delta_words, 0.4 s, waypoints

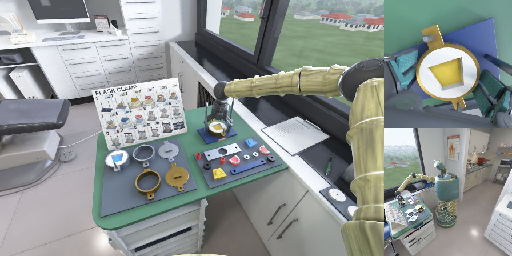R 139 618 730, -1 100 1, 98 2 -21, 108. Base. Head -5 40. Camera 656, 0 64 76, 100 0 0

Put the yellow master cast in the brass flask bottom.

R right 2 up 153 tipaway 0 B500500500 E499500
